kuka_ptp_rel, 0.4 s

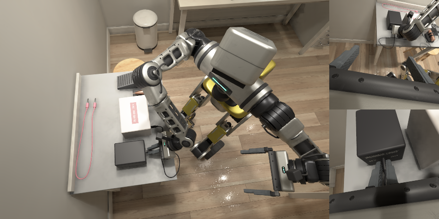R joints 104 -8 -123 98 -113 88 141, 451 -7 51, 63 -38 -68, -51 -86 0, 10. L joints -27 61 79 142 -61 87 -3, 270 284 279, 57 -55 -61, -68 -73 2, 110. Torso joints 325. Base. Camera 538 161 903, -29 -31 -91, -78 63 3

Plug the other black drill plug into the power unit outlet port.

R: PTP_REL {A1 0.21, A2 0.03, A3 0.19, A4 0.22, A5 0.13, A6 0.18, A7 0.03}
R: GRIP(0.0)
L: PTP_REL {A1 0.05, A2 -0.09, A3 0.15, A4 0.03, A5 0.11, A6 0.12, A7 0.01}
